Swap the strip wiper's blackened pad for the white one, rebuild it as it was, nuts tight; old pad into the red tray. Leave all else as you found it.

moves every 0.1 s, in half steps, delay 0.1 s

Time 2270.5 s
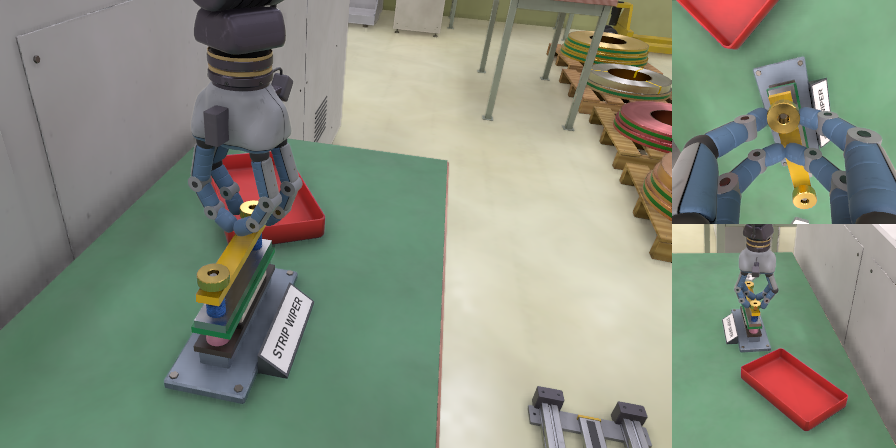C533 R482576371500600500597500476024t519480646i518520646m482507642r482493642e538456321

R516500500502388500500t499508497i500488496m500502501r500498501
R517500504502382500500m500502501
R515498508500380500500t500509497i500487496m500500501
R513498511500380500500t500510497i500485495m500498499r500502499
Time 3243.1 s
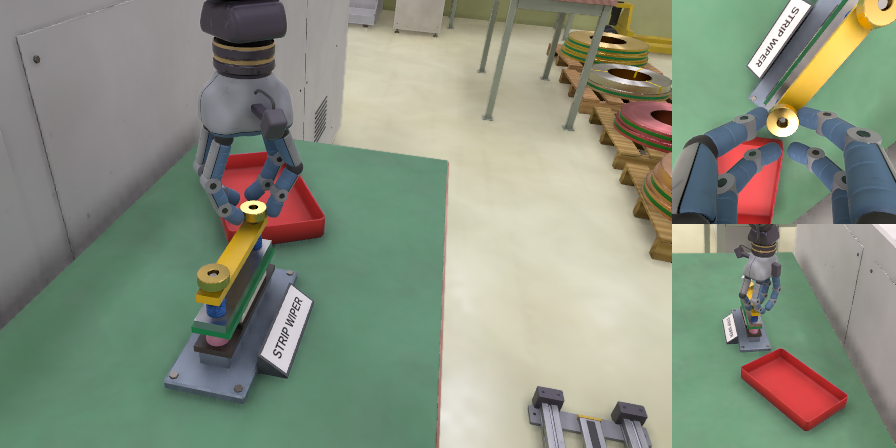C533 R480576379500600500425499434024t519479647i518520646m482510643r482490643e536458325

R492500483502380500500i501487496
R492500485502382502500t499511496i501486495m500497498r500503498
R498498482500382502500i501486495m500498499r500502499
R498500484500384500500t499510497i502488496m500499500r500501500
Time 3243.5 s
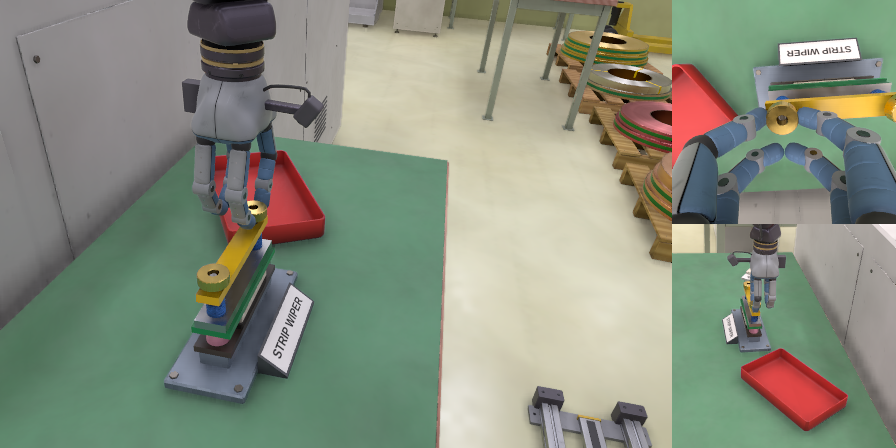C533 R479576376500600500498500400024t519479647i518519646m482507642r482493642e536458324

R502500486502404500500t499508497i502490496m500503501r500497501
R505500489502428500500t499509497i502488496m500501501r500499501
R505500495500460500500i502487495
R502500498t500510496i502486495m500498499r500502499
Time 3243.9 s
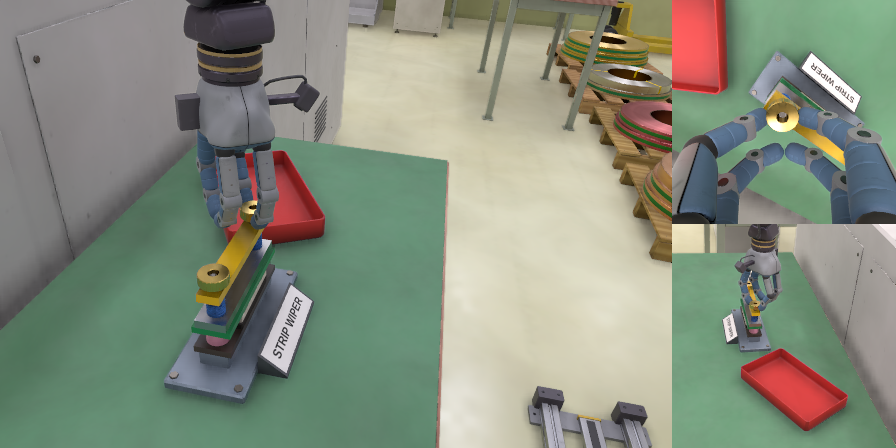C533 R479576373500600500556500417024t519479646i518520646m482509643r482491643e536457322

Rt500510497i502486495
Ri502486496
Rt500508498i501490497r500501500
R500500502500504500500t500503499i500496499m500500501r500500501
R498500502500512500500t500500499i500501500m500501501
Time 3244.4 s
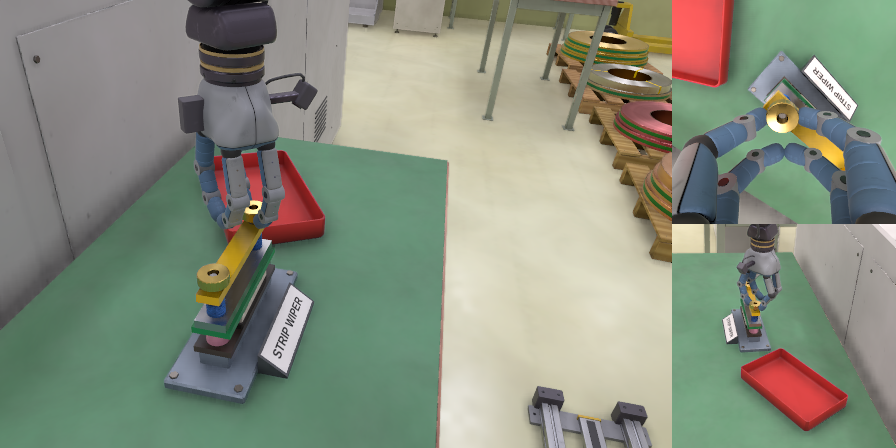C533 R480576373500600500557500418025t519479647i518520646m482507642r482492643e536457322

R498500504500528500500t500499500m500501500r500499500
R497500506500544500500i500501500m500502500r500498500
R497500510500570500500t500499500
R498500514498594500500t500497499i500503499m500504500r500496500
